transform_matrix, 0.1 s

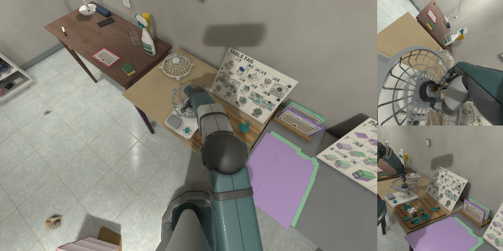R -38 738 153, 22 12 -97, -44 90 2, 10, tips 18 29 107, 18 61 107, 6 46 60. Base. Head 90 65. Camera -58 231 885, 0 42 -91, 100 0 0
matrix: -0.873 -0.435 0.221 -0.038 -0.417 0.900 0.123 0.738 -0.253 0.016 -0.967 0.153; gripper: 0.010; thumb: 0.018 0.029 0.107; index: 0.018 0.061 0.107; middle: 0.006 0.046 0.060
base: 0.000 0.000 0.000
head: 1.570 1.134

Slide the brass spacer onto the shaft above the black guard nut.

matrix: -0.868 -0.441 0.227 -0.037 -0.425 0.898 0.119 0.736 -0.257 0.007 -0.966 0.139; gripper: 0.000; thumb: 0.018 0.033 0.105; index: 0.019 0.058 0.106; middle: 0.006 0.044 0.064
